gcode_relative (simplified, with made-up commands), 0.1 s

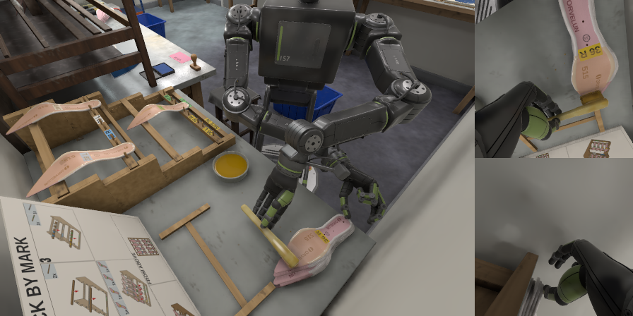R 576 217 836, 96 -1 -27, 4 99 10, 39, tips 14 20 124, 24 74 126, 6 74 125, -10 40 66, -22 39 60. L 671 -12 870, 86 -36 -35, 34 -10 93, 3, tips 12 -38 123, 21 -55 127, 4 -58 126, -12 -59 121, -28 -65 110. Base. Camera 928 -15 1387, -65 -16 -75, -23 97 -1

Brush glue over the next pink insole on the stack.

T1 G91 G1 X-0.1 Y-0.4 Z0.2 A0.0 B0.0 C0.0 S41.4
T2 G91 G1 X0.0 Y0.0 Z0.0 A0.0 B0.0 C0.0 S0.0
